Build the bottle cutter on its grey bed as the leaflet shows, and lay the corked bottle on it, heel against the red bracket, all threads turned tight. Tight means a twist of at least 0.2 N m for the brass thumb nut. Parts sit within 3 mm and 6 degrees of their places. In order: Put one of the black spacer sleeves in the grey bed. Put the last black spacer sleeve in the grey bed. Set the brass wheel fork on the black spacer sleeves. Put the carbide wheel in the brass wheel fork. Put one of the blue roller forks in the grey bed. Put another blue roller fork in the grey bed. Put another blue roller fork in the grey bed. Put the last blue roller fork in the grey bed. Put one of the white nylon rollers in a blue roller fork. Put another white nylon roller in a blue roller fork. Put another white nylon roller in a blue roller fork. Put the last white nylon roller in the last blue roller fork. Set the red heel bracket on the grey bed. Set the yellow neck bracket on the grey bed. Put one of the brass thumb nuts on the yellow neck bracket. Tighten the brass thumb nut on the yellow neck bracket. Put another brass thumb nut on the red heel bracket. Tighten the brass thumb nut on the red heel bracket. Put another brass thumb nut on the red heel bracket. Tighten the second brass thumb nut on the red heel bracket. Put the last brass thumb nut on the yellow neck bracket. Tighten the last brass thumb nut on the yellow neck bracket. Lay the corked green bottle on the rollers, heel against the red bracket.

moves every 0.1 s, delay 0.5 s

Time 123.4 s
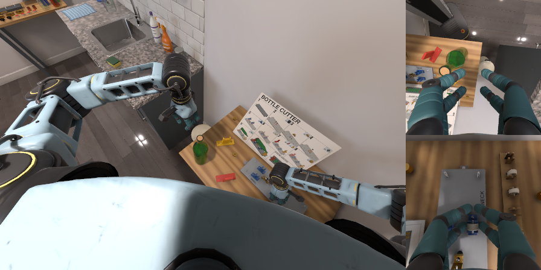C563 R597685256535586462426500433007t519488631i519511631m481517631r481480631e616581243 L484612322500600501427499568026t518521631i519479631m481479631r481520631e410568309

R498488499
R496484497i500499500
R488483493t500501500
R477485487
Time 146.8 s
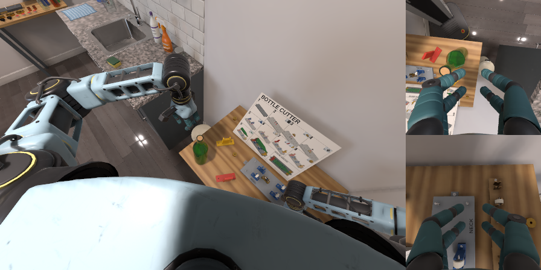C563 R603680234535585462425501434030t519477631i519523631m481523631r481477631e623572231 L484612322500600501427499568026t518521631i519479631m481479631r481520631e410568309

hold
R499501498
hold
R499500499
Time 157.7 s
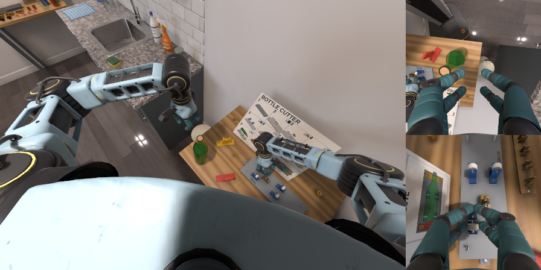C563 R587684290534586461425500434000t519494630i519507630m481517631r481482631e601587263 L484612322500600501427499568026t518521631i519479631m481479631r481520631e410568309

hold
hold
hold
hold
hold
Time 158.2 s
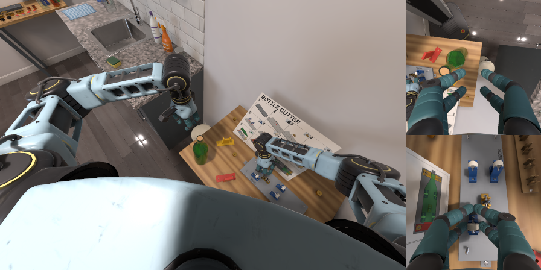C563 R587685290534586461425500434000t519494630i519507630m481516631r481482631e601588263 L485612322500600501427499568026t518521631i519479631m481479631r481520631e410568309

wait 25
Rt500501500i500497499
Rt500496500i500503500m500499499r500501499
Rt500488501i500511501m500504500r500497500
Rt500484501i500515501m500506500r500496500
Rm500506500r500496500
hold
hold
Ri500502500
R500498499
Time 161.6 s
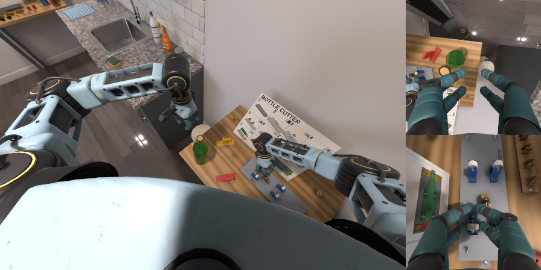C563 R586685290534586461425500434010t519486631i519513631m481518631r481480631e601588263 L484612322500600501427499568026t518521631i519479631m481479631r481520631e410568309

R500495499
R499490499
R496484498501498501500
R490479496502495502500
R478476493504488505500e514487497
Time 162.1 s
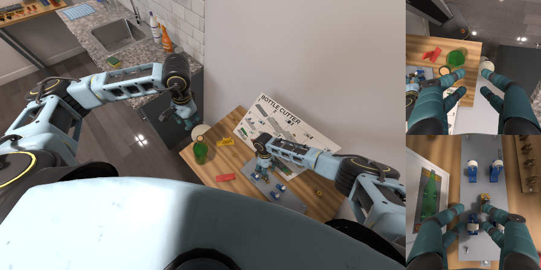C563 R586685290534586461425500434029t519477631i519522631m481523631r481477631e601588263 L484612322500600501427499568026t518521631i519479631m481479631r481520631e410568309

R465476490506481508500
R448479486508472512500
R435483483510466516500
R427486481509461519500
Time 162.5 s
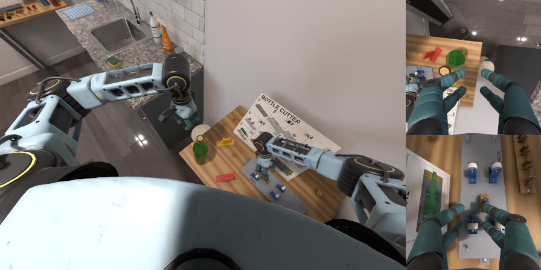C563 R586683289534586462425500434030t519477631i519523631m481523631r481477631e602587262 L484612322500600501427499568026t518521631i519479631m481479631r481520631e410568309

R424487480508459521500
R425489480506459522500
R429492482504462522500
R440496485502467519500
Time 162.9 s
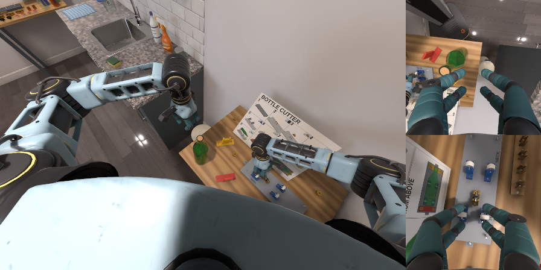C563 R576675287533591474439499421030t519477631i519523631m481523631r481477631e606583261 L484612322500600501427499568026t518521631i519479631m481479631r481520631e410568309

R454499489501475515500
R470502492500483510500
R483504495
R493503497500496503500
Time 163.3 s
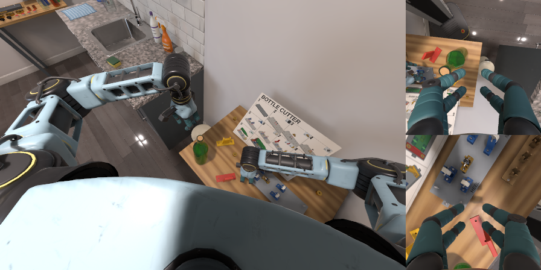C563 R553671282520598495479499402030t519477631i519523631m481523631r481477631e606584261 L485612322500600501427499568026t518521631i519479631m481479631r481520631e410568309

R497502498
hold
hold
hold
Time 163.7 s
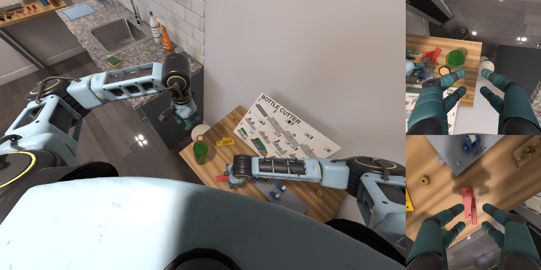C563 R536670279503600500510500401030t519477631i519523631m481523631r481477631e603586263 L485612322500600501427499568026t518521631i519479631m481479631r481520631e410568309

hold
hold
R501503499t500502499i500498499m500499500
R501507499500499500500t500505499i500493498m500494499r500506499
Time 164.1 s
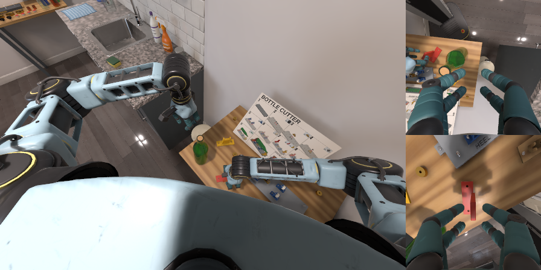C563 R534671278500600500514500401030t519477631i519523631m481523631r481477631e602586263 L485612322500600501427499568026t518521631i519479631m481479631r481520631e410568309

R501513499t500503500i500497500m500496500r500504500
R501517499t500504499i500494499m500494499r500505499
R501520499t500500501i500500501m500500501r500500501
R501521499
R500518499r500499501
R500513499
R500507499
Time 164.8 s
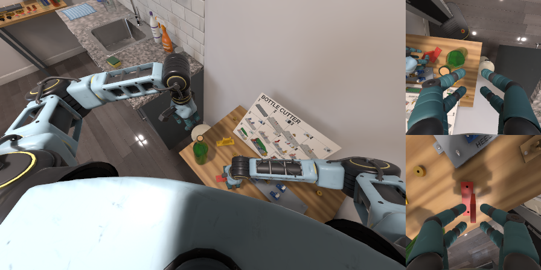C563 R534674278500600500515500401022t519481631i519519630m481519631r481480630e602587263 L485612322500600501427499568026t518521631i519479631m481479631r481520631e410568309

hold
R500501499
hold
hold
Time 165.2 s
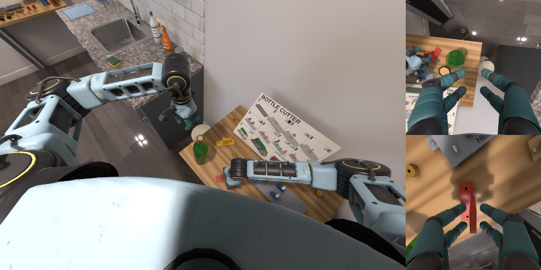C563 R534681278500600500515500401022t519480632i519519631m481520631r481480631e600589263 L485612322500600501427499568026t518521631i519479631m481479631r481520631e410568309

hold
Rt500507500i500495500m500494500r500505500
hold
Rt500507499i500495500m500494499r500505500
Rt500505499i500495500m500494499r500505500
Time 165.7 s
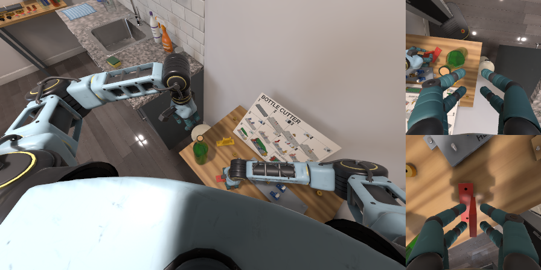C563 R534682278500600500515500401022t519480632i519519631m481520631r481480631e599590263 L485612322500600501427499568026t518521631i519479631m481479631r481520631e410568309

Ri500495500r500505500
Rt500504498i500494498m500495498r500505498
Rt500510495i500485492m500486493r500514493
Rt500515493i500478488m500479489r500521489
R500498499t500513494i500480490m500481491r500518491
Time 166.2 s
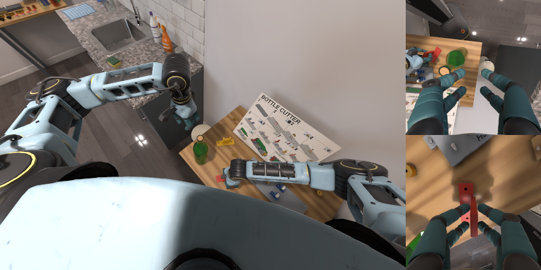C563 R534682278500600500515500401010t519488631i519514631m481514631r481485631e599590263 L485612322500600501427499568026t518521631i519479631m481479631r481520631e410568309

R501494499t500514493i500479489m500480490r500519490
R505489501500498500500t500515493i500478489r500520490
R511482504500495500500m500479489r500520489
R522477508500490500500i500477488r500521489
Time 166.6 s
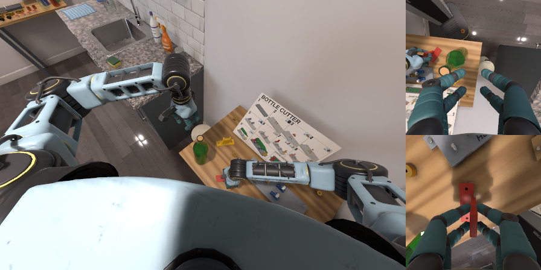C563 R534682278500600500515500401006t519490630i519512631m481511630r481488630e599590262 L485612322500600501427499568026t518521631i519479631m481479631r481520631e410568309

R534473514500485500500
R546475519500480500500
R556480523500476500500
R562487525500474500500
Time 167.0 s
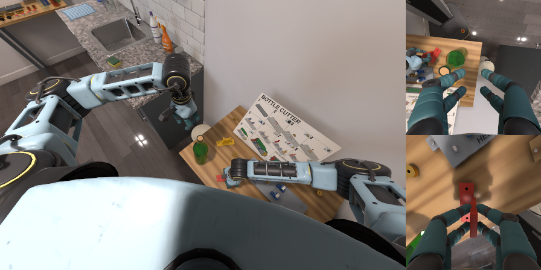C563 R535680278500600500516500401005t519490630i519512630m481511630r481489630e600589263 L485612322500600501427499568026t518521631i519479631m481479631r481520631e410568309

R564493526500474499500
R559499524500476499500e516474491
R548503520500480499500
R535505514500486499500
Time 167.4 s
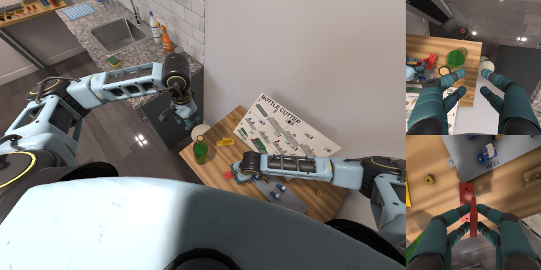C563 R546672283500600500533500406005t519490630i519512630m481511630r481489630e608581261 L485612322500600501427499568026t518521631i519479631m481479631r481520631e410568309

R521506508500491499500
R511505504
hold
hold
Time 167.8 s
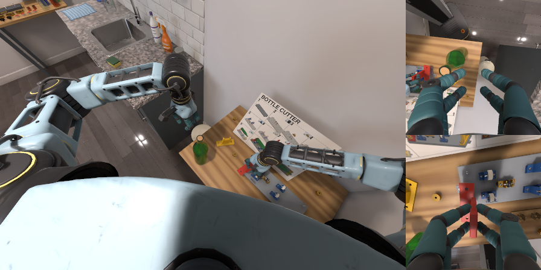C563 R566670292500600500558500418005t519490630i519512630m481511630r481489630e616570257 L484612322500600501427499568026t518521631i519479631m481479631r481520631e410568309

hold
hold
hold
hold
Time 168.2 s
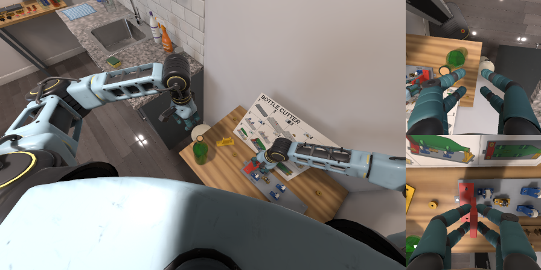C563 R573672295501600500566499425005t519490630i519512630m481511630r481489630e617568256 L484612322500600501427499568026t518521631i519479631m481479631r481520631e410568309

hold
R499500499500499501500
R499500500500498501500
R499502500
R499503500
R499505499500499500500
R499506499
R499507499
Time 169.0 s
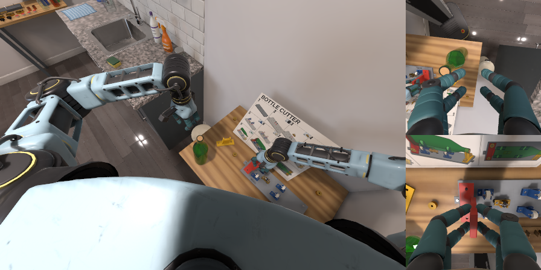C563 R573673295500600500566500425005t519490630i519512630m481511630r481489630e617568256 L484612322500600501427499568026t518521631i519479631m481479631r481520631e410568309

R500509499
R500510499
R499510499
R499508499
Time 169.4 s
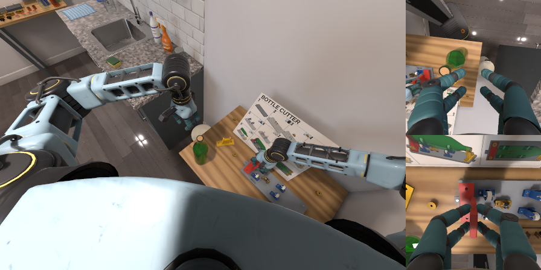C563 R573674295500600500568500426005t519490630i519512630m481511630r481489630e617569257 L484612322500600501427499568026t518521631i519479631m481479631r481520631e410568309

R499505499
hold
R500501499
R500500499
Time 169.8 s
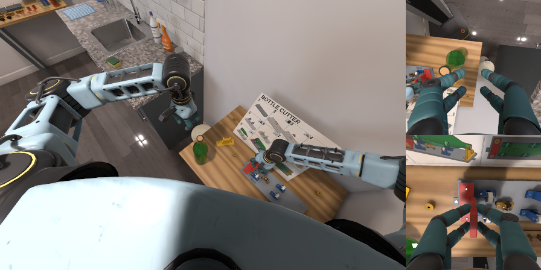C563 R573677295500600499568500426005t519490630i519512630m481511630r481489630e616570258 L484612322500600501427499568026t518521631i519479631m481479631r481520631e410568309

hold
hold
Rt500507497i500488494m500489495r500511495
Rt500501500i500501500m500501500r500501500
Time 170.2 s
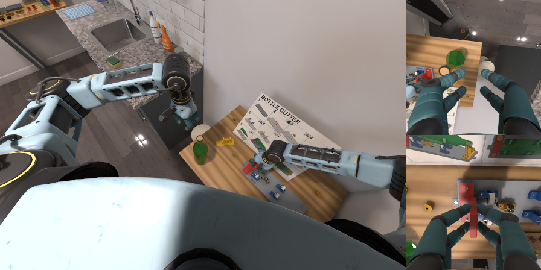C563 R573679295500600500568500426005t519490630i519512630m481511630r481489630e615572258 L484612322500600501427499568026t518521631i519479631m481479631r481520631e410568309

Rt500498500i500502500m500502500r500498500
Rt500496500i500504500m500504500r500496500
Rt500493500i500505500m500506500r500493500
Rt500493500i500505500m500506500
Ri500503500m500504500
hold
R499498499
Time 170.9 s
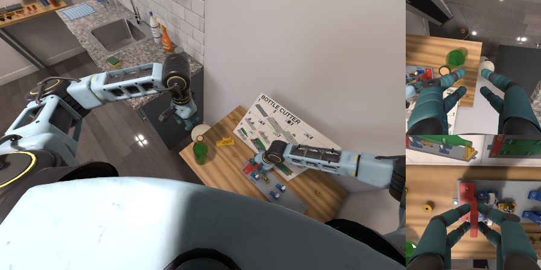C563 R573679295500600500568500426010t519488631i519514631m481513630r481487630e615572258 L484612322500600501427499568026t518521631i519479631m481479631r481520631e410568309

R499494499
R500488499t500500501m500500501
R500481499
R499475499
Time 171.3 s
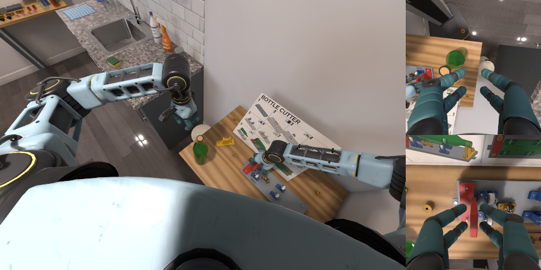C563 R573679295500600500568500426022t519481630i519519631m481519630r481481631e615572258 L484612322500600501427499568026t518521631i519479631m481479631r481520631e410568309

R497469500
R490469503
R479474508
R465482514500500500500
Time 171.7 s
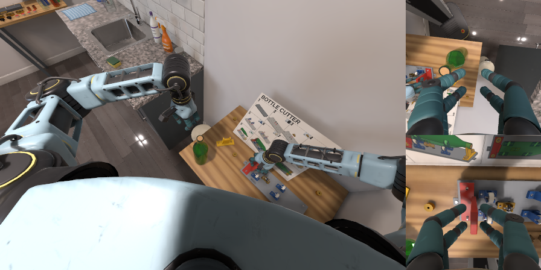C563 R573677295500600500568500426022t519480631i519519631m481519631r481481631e615571258 L484612322500600501427499568026t518521631i519479631m481479631r481520631e410568309

R450491520
R438499525501500501500
R429504528
R429505529e449518545
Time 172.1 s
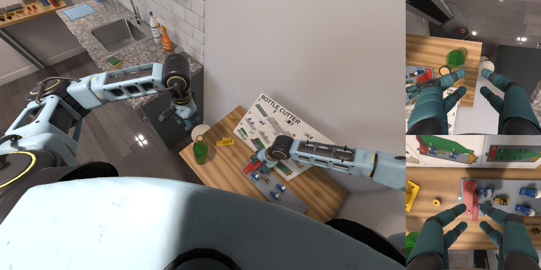C563 R572668296500600500568500426022t519481631i519519631m481519631r481481631e618567256 L484612322500600501427499568026t518521631i519479631m481479631r481520631e410568309

R433505526
R445504521
R459503515
R474501509
